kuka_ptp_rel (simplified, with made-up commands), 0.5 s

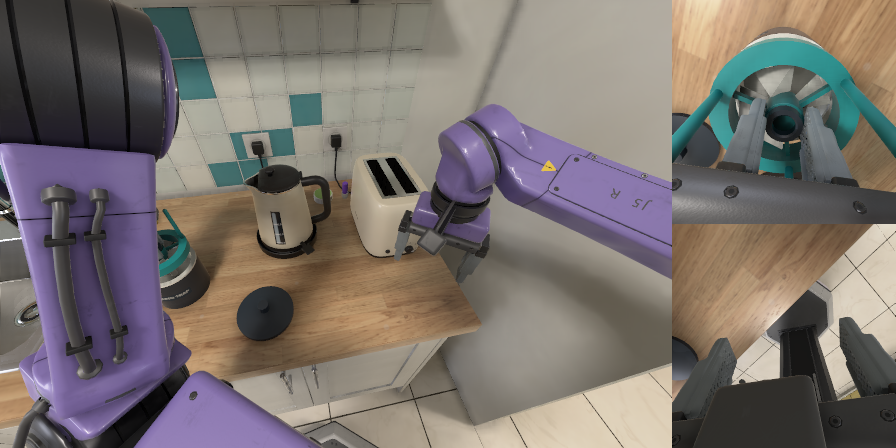R joints 113 20 92 96 72 120 -142, 423 2 1134, 0 0 -100, 0 -100 0, 94. L joints 155 -6 -67 122 49 -66 -104, 258 536 1068, 0 1 -100, 63 78 1, 32. Torso joints 765. Base. Camera 123 36 1483, 63 31 -71, 44 -90 0

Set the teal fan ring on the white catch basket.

L: PTP_REL {A1 -1.34, A2 2.88, A3 1.59, A4 0.66, A5 0.04, A6 3.98, A7 -2.11}
L: GRIP(0.0)
